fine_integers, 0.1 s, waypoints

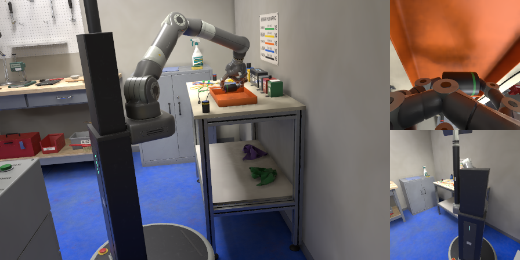R 700 340 926, 7 49 -87, -97 24 6, 60, tips 0 -34 169, 30 -49 56, 0 49 179, -30 -50 54. Base. Camera -313 -1278 1274, 40 87 -30, 89 -44 -8
70027,33992,92574,-16639,21656,4991,5957,0,-3365,16870,3034,-4904,5571,0,4923,17861,-3034,-4972,5421,0,0,0

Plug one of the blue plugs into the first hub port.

70265,34258,90900,-16551,21528,5006,4470,0,-2156,16485,3034,-1087,2726,0,2912,17570,-3034,-1213,2455,15,0,-7
